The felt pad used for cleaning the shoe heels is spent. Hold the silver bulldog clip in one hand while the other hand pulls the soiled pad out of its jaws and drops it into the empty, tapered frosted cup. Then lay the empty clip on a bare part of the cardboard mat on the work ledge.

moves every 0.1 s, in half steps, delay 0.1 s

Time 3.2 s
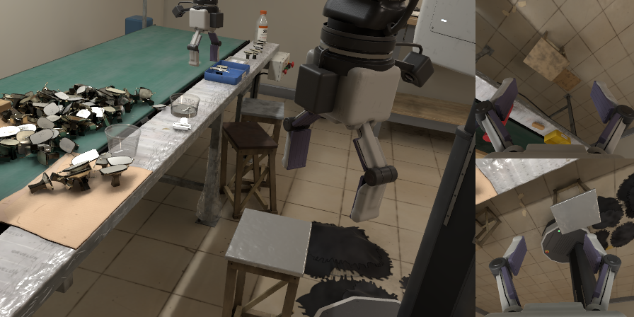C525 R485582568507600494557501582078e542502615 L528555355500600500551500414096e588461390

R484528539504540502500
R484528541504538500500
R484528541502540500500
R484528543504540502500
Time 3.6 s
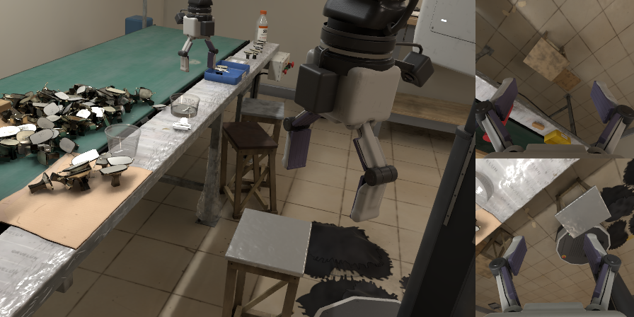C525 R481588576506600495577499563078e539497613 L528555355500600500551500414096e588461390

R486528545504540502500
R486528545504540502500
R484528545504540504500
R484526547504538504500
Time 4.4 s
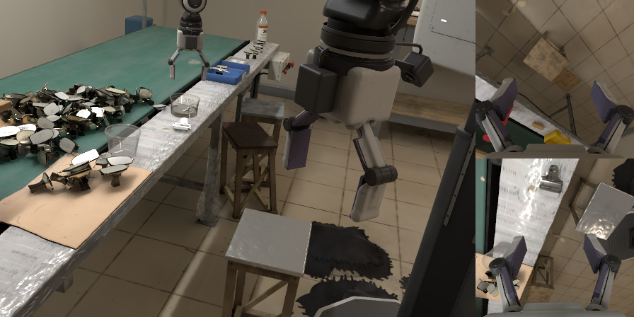C525 R473601594501600498599499513078e531494605 L528555355500600500551500414096e588461390

R491516534504528502500
R493512526504522502500
R497506516502514502500
hold
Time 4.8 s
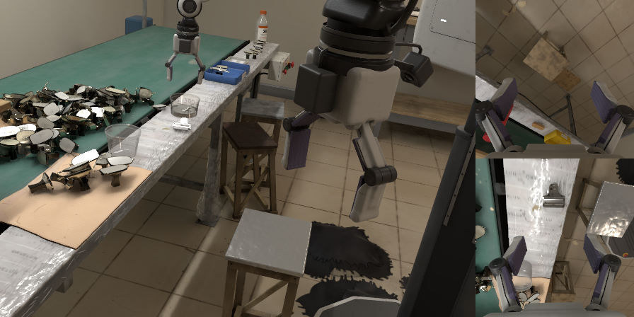C525 R470605600500600500600500495078e526494601 L528555355500600500551500414096e588461390

R504496502
hold
hold
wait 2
R508494498
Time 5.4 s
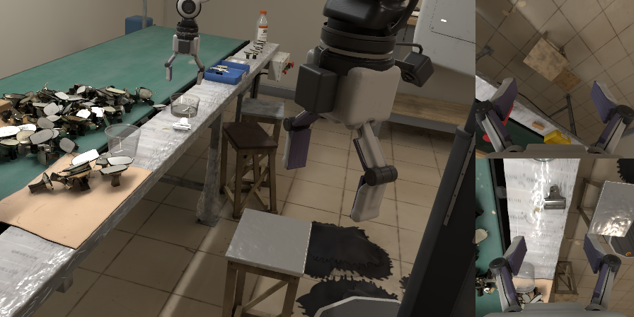C525 R470606601500600500600500493078e526495600 L528555355500600500551500414096e588461390

R510492498
hold
R508494500
hold
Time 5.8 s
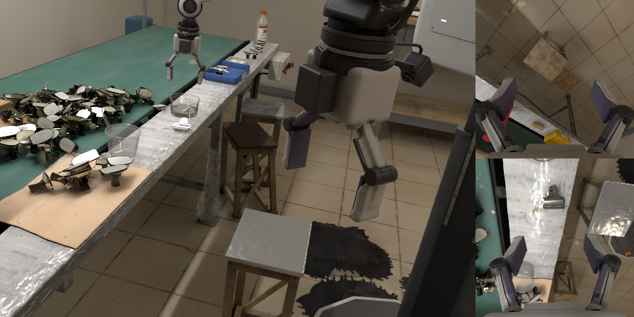C525 R470605601500600500600500494078e527495601 L528555355500600500551500414096e588461390

hold
hold
R506502500e494506494 L504506500e496514500
R506516500e494520494 L504520500e496530500
R506534500e494536492 L504538500e496546500
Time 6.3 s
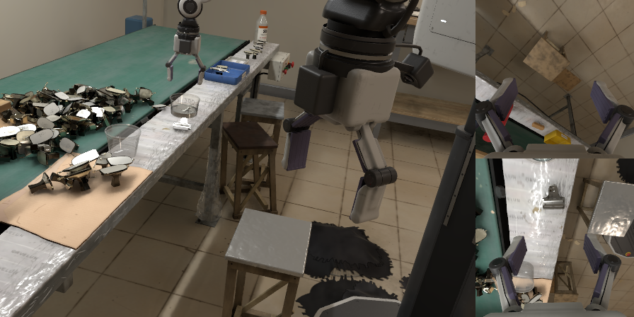C525 R471606601500600500600500494078e527495601 L528556355500600500551500414096e588461390

R504548498e487546487 L502552500e494556498
R504554498e485548483 L502556500e494560498
R504550500e489548486 L502552500e494556498
R504542500e494546492 L504544500e496552500
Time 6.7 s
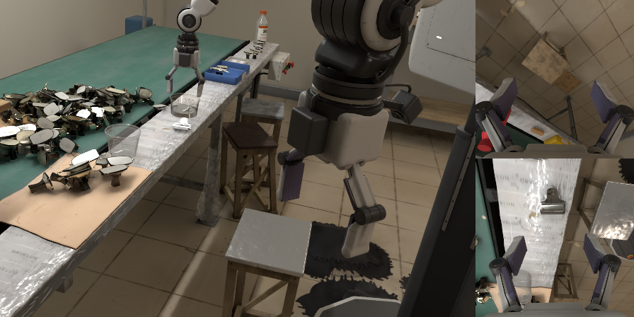C525 R471616601500600500600500493078e526503600 L528567355500600500551500414096e587470389

R504536500e496544496 L504540500e498550500
R504532500e500542500 L504534500e498548500
R504520500e504534506 L504524498e500538500
hold
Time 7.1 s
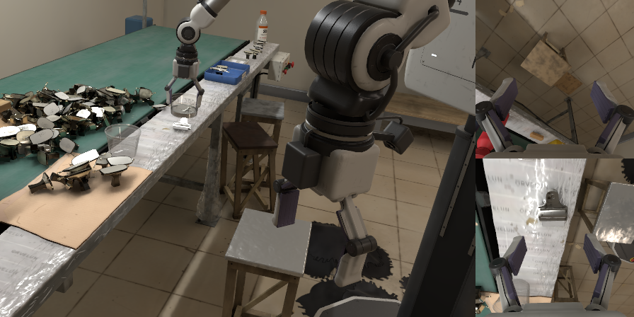C525 R470624601500600500600500494078e526512600 L528575355500600500551500414096e587479390

hold
hold
L504500500
L502500500
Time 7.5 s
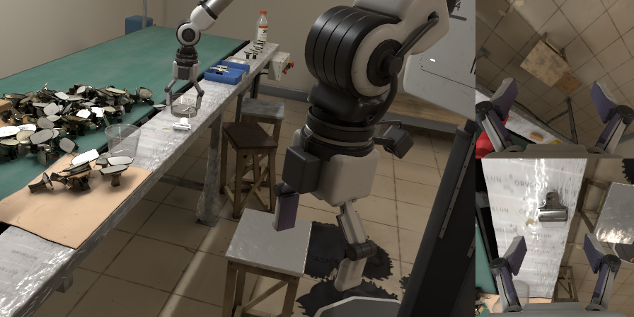C525 R470625601500600500600500494078e527514601 L528575355500600500551500414096e588481390

R504500500500500500497
R504520500
R504544502500502500496
R502562504
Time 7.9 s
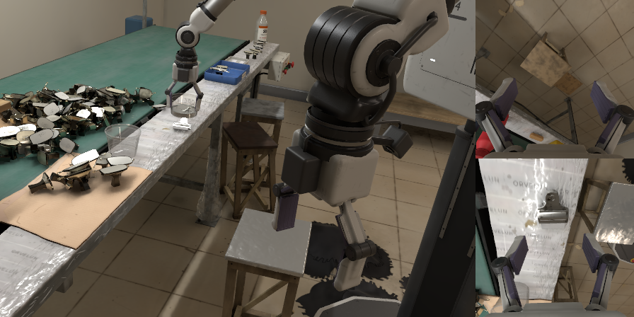C525 R470628601500600500600500493073e525515600 L528575355500600500551500414096e588481390

R500566504
R500560504502500502500
R502548502
R502526500
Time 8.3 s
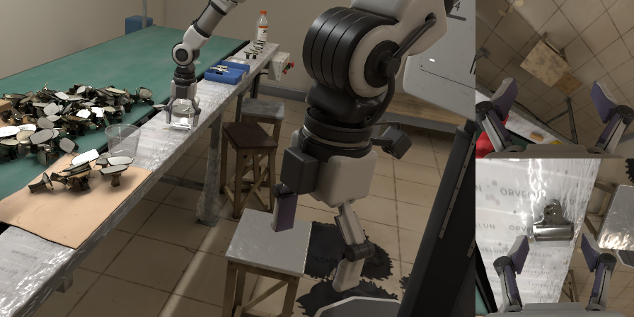C525 R470641602500600500600500493072e517522588 L528575355500600500551500414096e588481390

R504506500500500502497
hold
R504496500500500500460
R502496498500500500460
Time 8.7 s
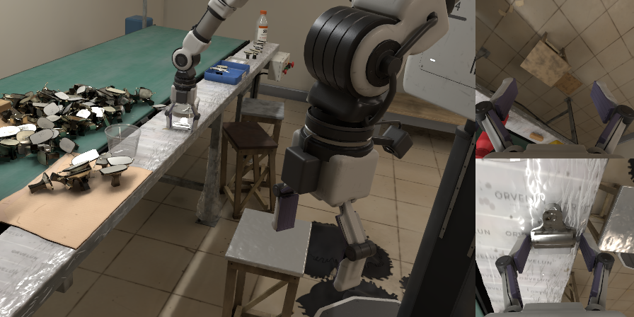C525 R470643602500600500600500493065e515526586 L528575355500600500551500414096e588481390

R502496498500500500460
R504496500500500500490
R504496500500500500490
R504496500500500502490
hold
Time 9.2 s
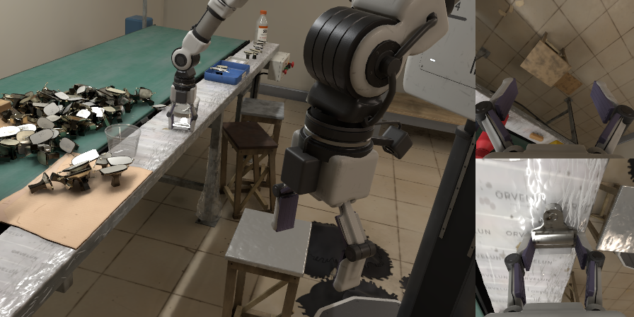C525 R470643602500600500600500493054e515526586 L528575355500600500551500414096e588481390

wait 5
R502496500
hold
hold
hold
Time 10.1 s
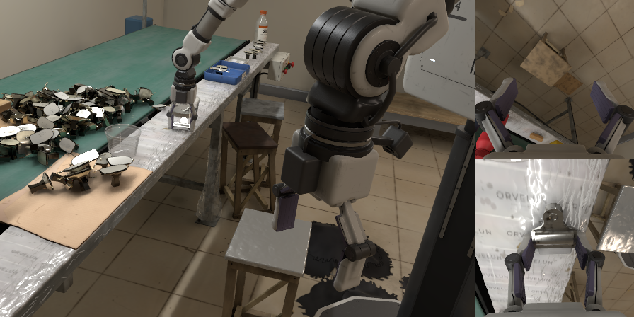C525 R470643602499600500600501493054e515526586 L528575355500600500551500414096e588481390

R504470498
R504442498
R504412498
R506396496500498498500
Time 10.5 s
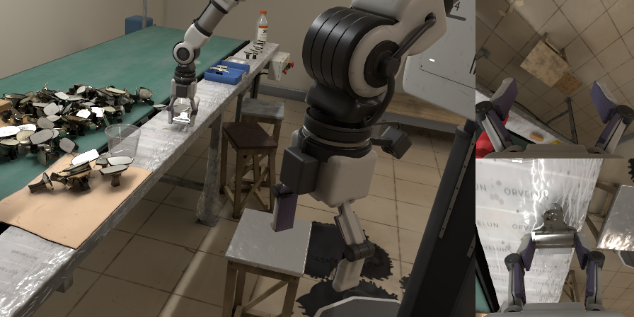C525 R470637602499600500600501493054e518521590 L528575355500600500551500414096e588481390

R511388480498488496500 L504498500
R517396463496478496500
R520426447496468496500
R524458439494462496500
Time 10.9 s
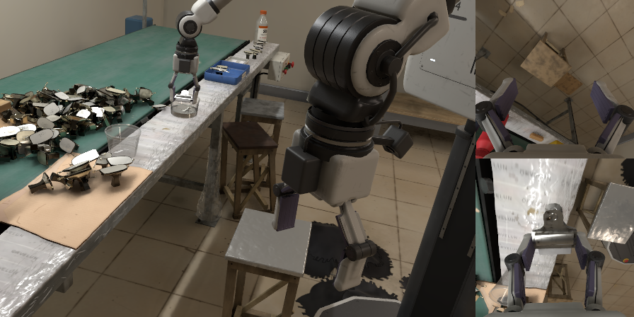C525 R471617597500600499600500503054e531514606 L528575355500600500551500414096e588481390

R525476433494458496500
R525482433494458496500
R525484433494460498500
R525484433492458498500
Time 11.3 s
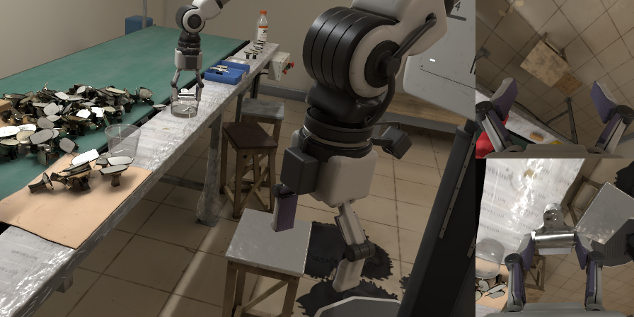C525 R474613584503600496595499530054e534512608 L528575355500600500551500414096e588481390

R525484433492458498500
R525484435492458496500
R523486433492458496500
R523486433492458498500
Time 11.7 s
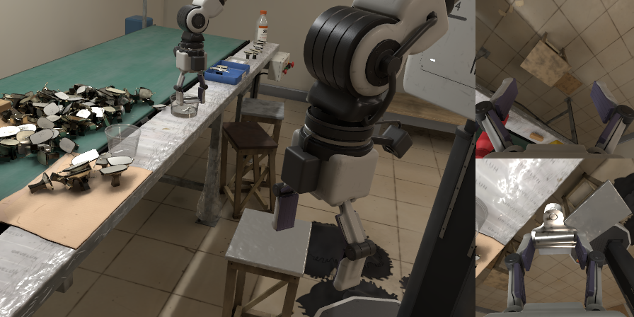C525 R478610571506600493583499556054e531507604 L528575355500600500551500414096e588481390

R523484433492458498500
R523484435492458498500
R523484435490460498500
R523486433490460498500 L504498502502498500473
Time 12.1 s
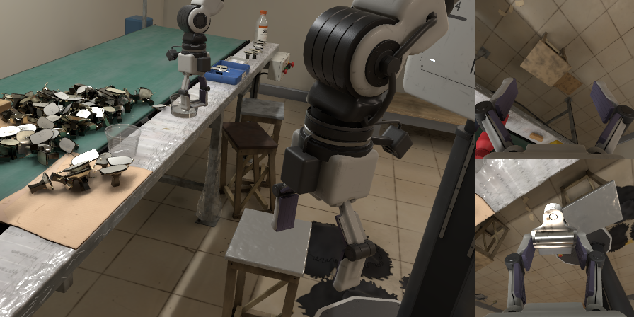C525 R482608558509599490564502577054e525500595 L528575355500600500551500414096e588481390

R523484433490460498500 L502500512506494498500
R523484433490458498500 L499502522510488494500
R521486435488460500500 L497506534514480489500
R521486435488460500500 L496506542517474487500
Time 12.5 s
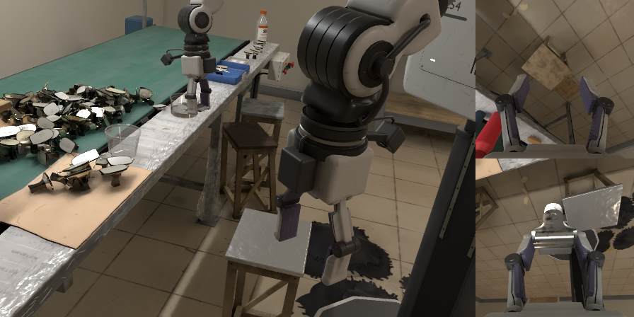C525 R486606545513598487540506591054e521493585 L528575358503600504555502417069e587482390

R521486433488458498500 L496506550521470487500
R523486433490458498500 L494504550523470485500
R523486433488460498500 L494506550525468485500
R523484433488460500500 L494508552525468485500
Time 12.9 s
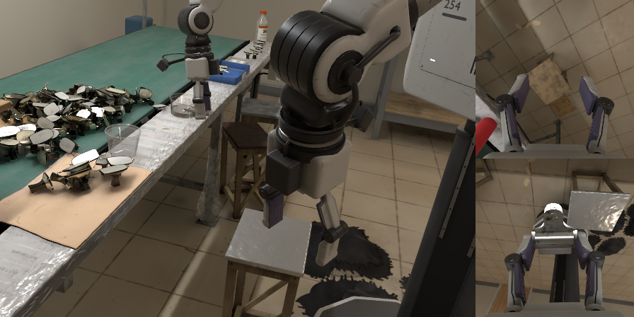C525 R489604532518597485513512598054e517488572 L526577368511598519571506430069e583487391

R521484433486460501500 L496506554523470483500
R521484431486460501500 L496506554523470483500
R521486433486460499500 L494506552525470483500
R521486433486460499500 L494506552525470483500
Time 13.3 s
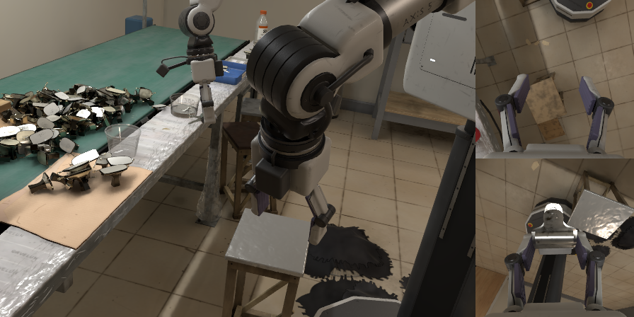C525 R493601519522596483486520597054e514483557 L524578378515592537585506448069e580494392

R521486431484460499500 L494506552525470481500
R523486431484462499500 L494506554525470481500
R523486431484462501500 L494506552525472481500
R521484431482462501500 L494504552525472481500
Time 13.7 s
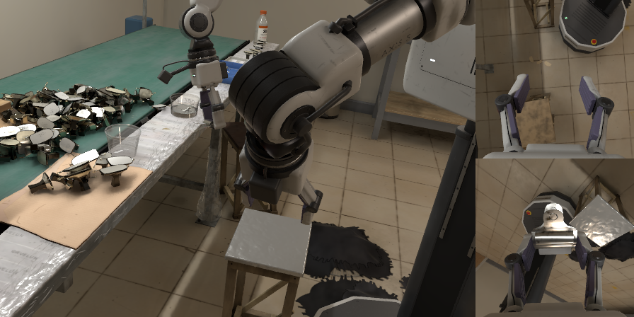C525 R497599505528594482461529587054e514480542 L522580389518582554594502467069e578501392

R521484431482460501500 L496504554525472481500
R519486431482460499500 L494504554525472481500
R521486431484462499500 L494504552525474479500
R521486429482462499500 L494504552525474479500
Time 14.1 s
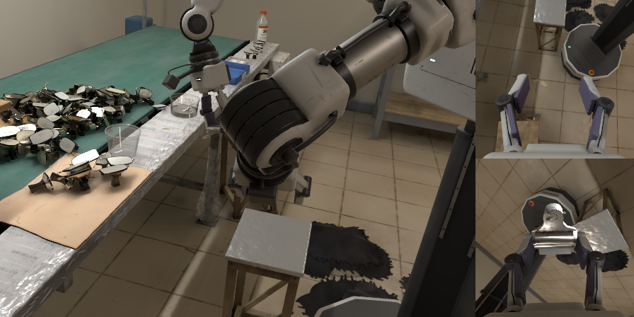C525 R501596492533592480439537570054e516478527 L520581399516570570599492485069e576507393

R521486427480462501500 L494506554525474479500
R521486427480462501500 L494504554525474479500
R521484429480462501500 L494504554527474477500
R521484429478462501500 L492504554527476477500
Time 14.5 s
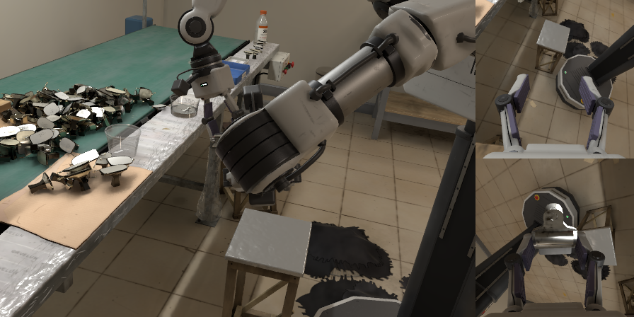C525 R505594478538590479423544547054e520478513 L518582410513555583598479499069e574513394

R523486427478462501500 L492506554527476477500
R523486427478464501500 L492504554525478479500
R521486427478464499500 L494502550525478479500
R521484429478464499500 L494502544523480481500
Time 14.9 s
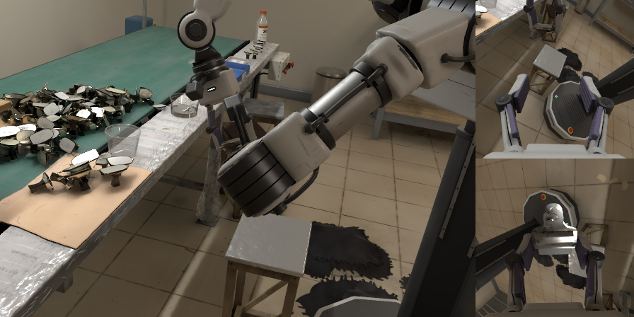C525 R509592464543587478414547520054e524479500 L516583420506538592592463509069e573517396

R521486433480466501500 L495502536517484485500
R520488439482470501500 L497502526512488490500
R516490451484476501500 L501500516508494494500
R511492464488482498500
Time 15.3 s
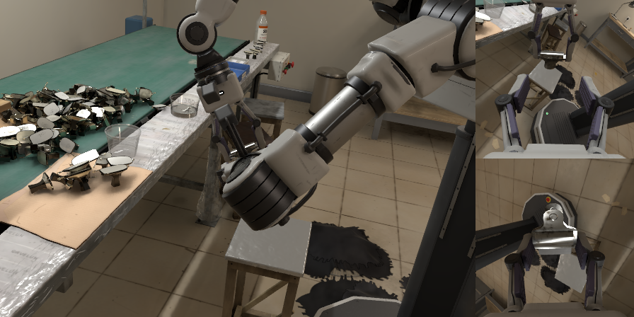C525 R513589452548585479413548495054e529481490 L514584427500527596587452513069e572520398

R507494480492490500500
R504496492496496500500
hold
hold
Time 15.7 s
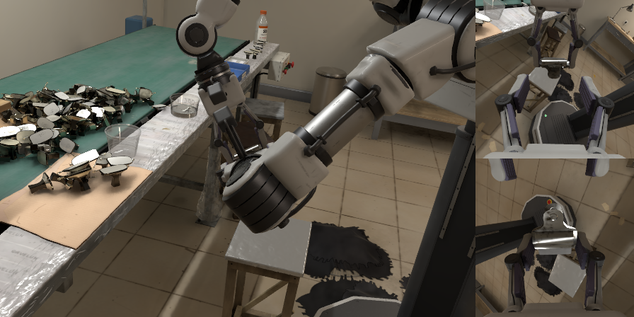C525 R513589448550584478413548487054e530483487 L514584427500526597587452513069e572520398

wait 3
R500502502 L506496502
L506496504
hold
L504498502
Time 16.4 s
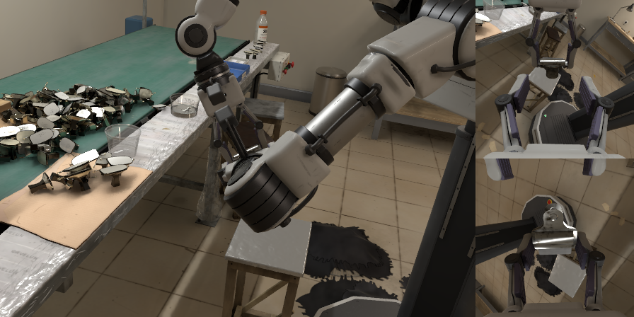C525 R513589448550584478413548487054e530483487 L514584427500526597587452513069e572519398

hold
hold
L503504520
L502510540
L502516554
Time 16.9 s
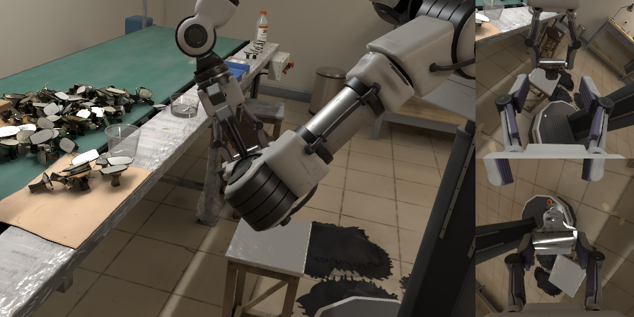C525 R513589448550584478413548487054e530483487 L514584429500526597587452513069e572519399

L500514554
L500514550
L502512542
L503506524
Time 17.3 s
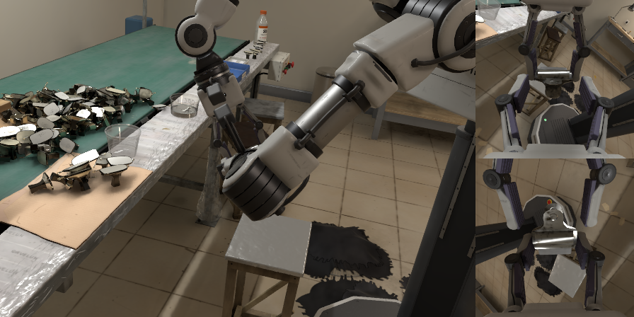C525 R513589448550584478413548487054e530483487 L514587440500526597587452513069e570519405

hold
hold
L504498500500500500460
L504498502500500500460
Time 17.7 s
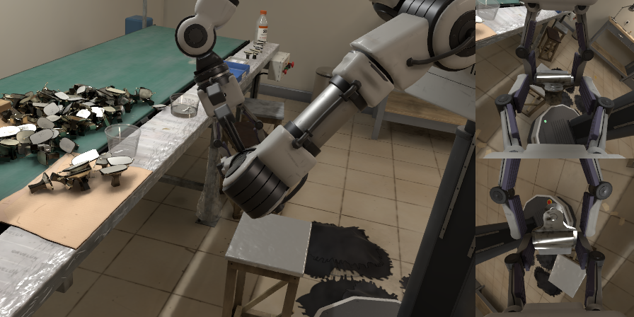C525 R513589448550584478413548487054e530483487 L514588442500526597587452513069e569520407

L502498502500500500460
L504498502500500500460
L504498502500500500490
L504498502500500500490
L504498502502500500490
hold
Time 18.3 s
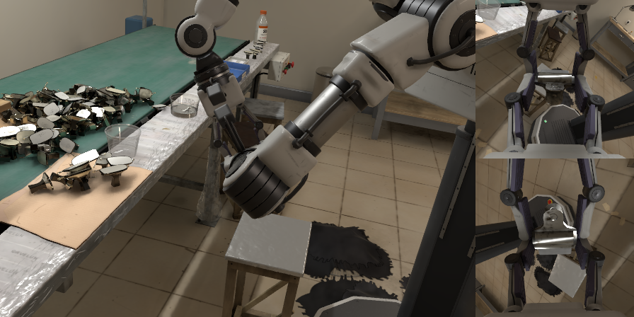C525 R513589448550584478413548487054e530483487 L514588442499526597587452514054e569519407

hold
hold
hold
R502498500500500500514
hold
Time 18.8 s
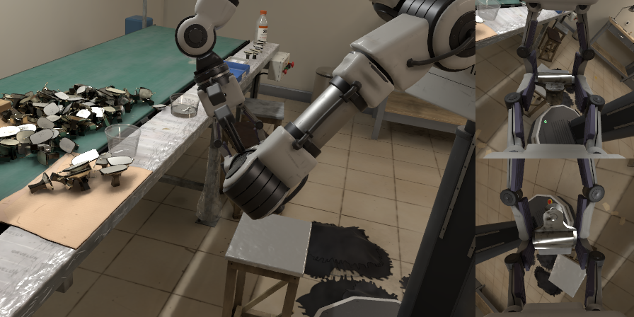C525 R513589448550584478413548487054e530483487 L514588441499526597587452513054e569520407

hold
hold
R502500506
R503504514
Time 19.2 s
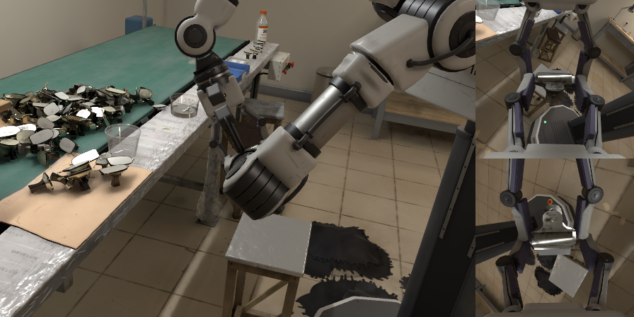C525 R513589448550584478414549487068e530483487 L514588442499525597587452513054e569520407

R503508522 L502496500499506520500
R503510526 L502496500498514552500
R503506520500500502500 L502498502499522582500
R502502512 L504498502500528602500
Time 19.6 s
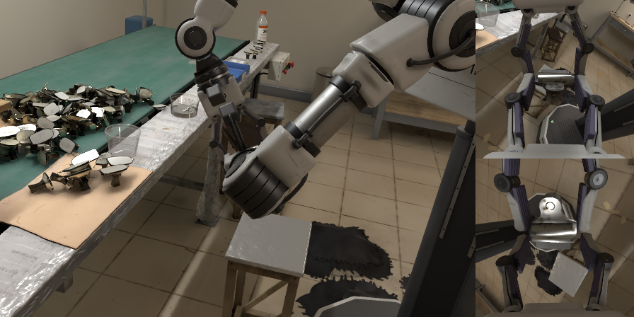C525 R513591452550584478414549487068e528483489 L514588442500526597593465510054e569519407

L504498500500530610500
L504498500501530616500
R502498498500500500468 L504498500500528610500
L504498500500526598500
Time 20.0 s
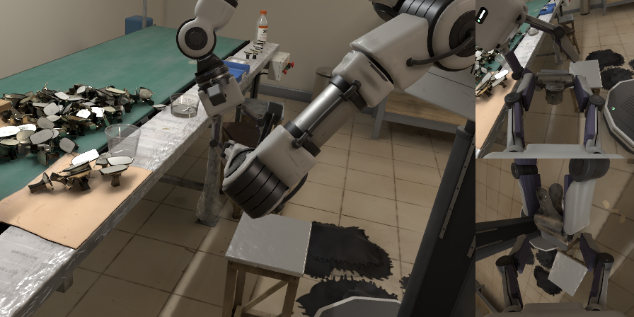C525 R513591453550584478413548487068e528483490 L514588442500526597593537491054e569520407

R502498500500500500460 L502498500499522582500
R504498502500500500478 L502498500500516560500
L504498502499510536500
hold
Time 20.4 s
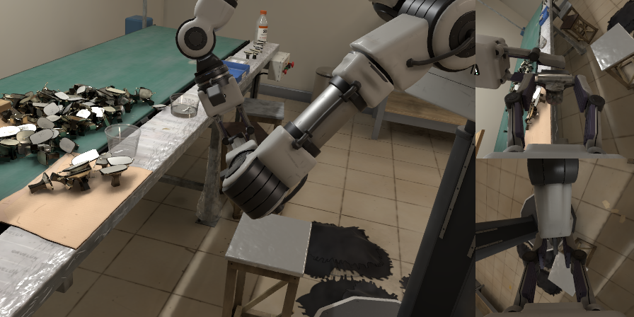C525 R513591453550584478413548487022e528483490 L514588442500526597556580479054e569520407

R502498500
hold
hold
R502498500500500500478
hold
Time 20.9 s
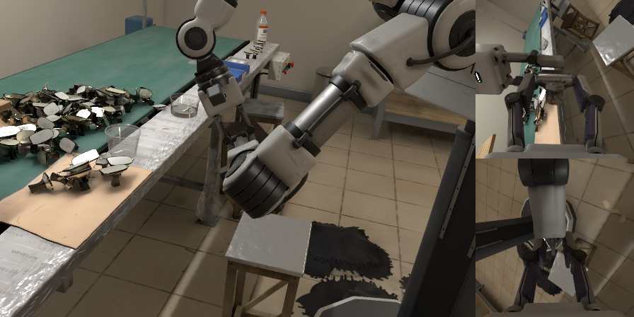C525 R513591453550584478413548487022e528483490 L514588442500526597550584478054e569519407

hold
hold
hold
hold
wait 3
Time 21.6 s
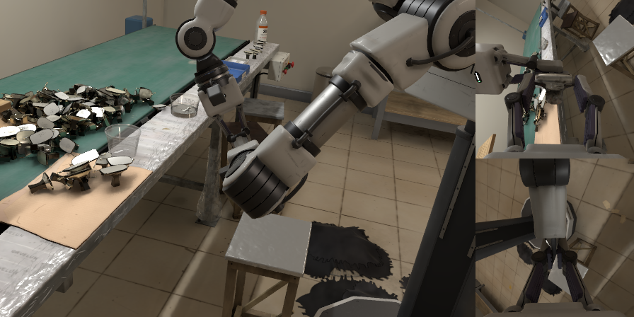C525 R513591453550584478413548487004e528483490 L514588442500526597550584478054e569520407

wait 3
R502500508
R503502516
R503504520
R503506524
R503508534
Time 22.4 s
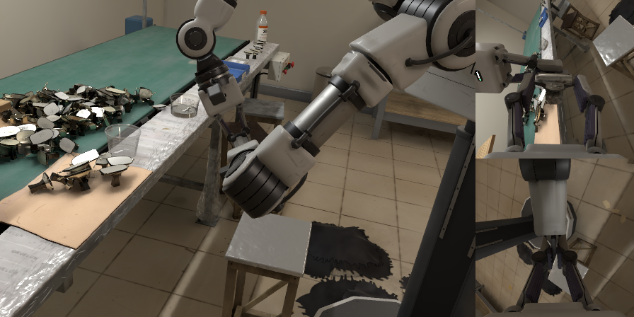C525 R513591455550584477413548487004e527483492 L514589442500526597550584478054e569520407

R500512548502500502500
R484514561504506506500
R465516571506512508500
R445520580510518512500
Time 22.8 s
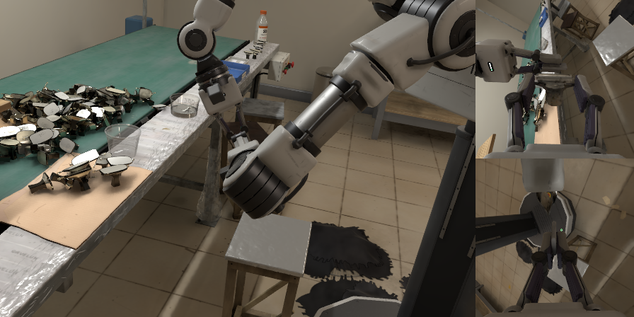C525 R512594463549584477413547489004e524482498 L514588442500526597550584478054e569519407

R433522585513522515500
R425522587513524519500
R425522585513526519500
R425522585515526519500
